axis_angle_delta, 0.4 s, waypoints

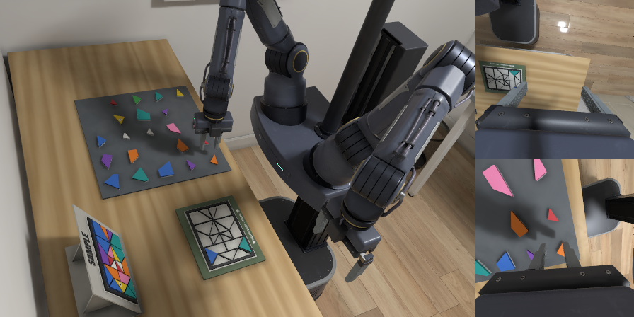R 352 -91 54, 0 1 -100, -98 21 0, 34. L 330 461 273, 0 0 -100, 0 100 0, 110. Base. Camera 825 749 1000, -40 -57 -71, -89 42 16

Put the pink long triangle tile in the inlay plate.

right position: -1.6 -13.7 -1.6; rotation: -0.12 0.10 -0.99 3.8
left position: 0.0 -0.1 0.0; rotation: 0.92 -0.39 0.01 0.1
base: 0.0 0.0 0.0
